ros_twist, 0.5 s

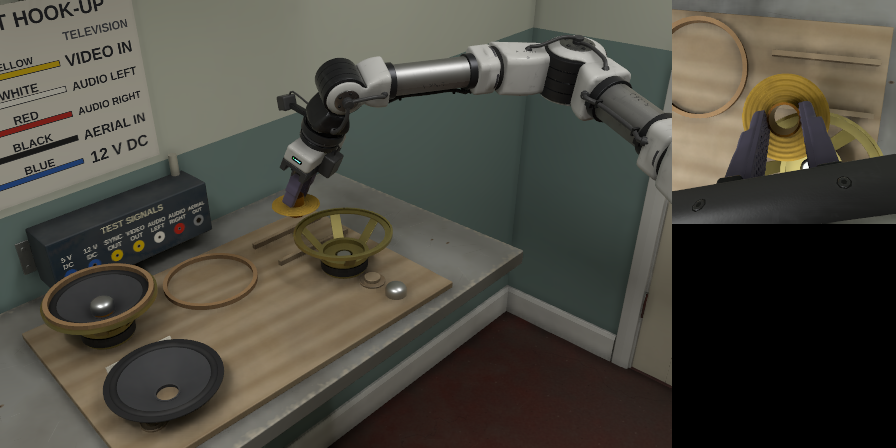R 813 279 143, 40 18 -90, 45 -89 2, 28. Base. Camera -94 767 667, 74 -46 -49, -55 -84 -4

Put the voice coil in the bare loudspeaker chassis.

twist: {linear: {x: -0.120, y: -0.085, z: -0.077}, angular: {x: -0.01, y: 0.00, z: 0.00}}
gripper: {position: 0.024}
cmd_vel: {linear: {x: 0.000, y: 0.000}, angular: {z: 0.000}}
